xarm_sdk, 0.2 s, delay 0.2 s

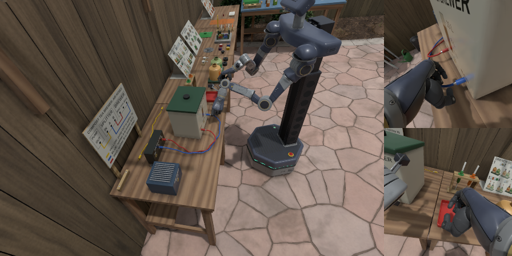R 482 -98 973, 32 29 -90, 85 -51 14, 6, tips 17 32 106, 18 62 107, 6 44 74, -10 40 66, -21 39 60. L 616 100 868, 31 -13 -94, -40 -91 0, 15, tips 17 -26 106, 17 -68 107, 7 -43 74, -10 -40 66, -21 -39 60. Base. Camera 777 1213 1868, 1 -71 -71, -98 13 -14
right.set_servo_cartesian([481.7, -98.3, 972.7, 171.3, -24.5, 62.5])
right.set_gripper_position(55)
right.move_thumb(17.2, 31.9, 106.1)
right.move_index(18.0, 62.4, 107.4)
right.move_middle(6.4, 43.8, 74.3)
right.move_ring(-10.2, 39.9, 66.1)
right.move_little(-21.0, 38.7, 59.7)
left.set_servo_cartesian([616.2, 100.1, 868.0, -179.8, -19.7, -23.9])
left.set_gripper_position(128)
left.move_thumb(17.0, -26.3, 106.4)
left.move_index(17.1, -68.2, 107.2)
left.move_middle(6.5, -43.5, 74.0)
left.move_ring(-9.5, -39.8, 66.1)
left.move_little(-21.2, -39.0, 59.6)
base.move(0.0, 0.0, 0.0)

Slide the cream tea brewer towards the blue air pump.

right.set_servo_cartesian([534.8, -127.0, 1035.1, 161.7, -22.5, 76.8])
right.set_gripper_position(56)
right.move_thumb(17.2, 31.8, 106.2)
right.move_index(18.0, 62.5, 107.4)
right.move_middle(6.4, 43.8, 74.4)
right.move_ring(-10.3, 39.9, 66.1)
right.move_little(-20.7, 38.8, 59.8)
left.set_servo_cartesian([574.1, 104.7, 887.6, -175.6, -16.1, -32.8])
left.move_thumb(17.0, -26.4, 106.5)
left.move_index(16.6, -68.0, 107.2)
left.move_middle(5.7, -43.2, 73.6)
left.move_ring(-9.6, -39.7, 66.0)
left.move_little(-21.1, -39.5, 59.3)
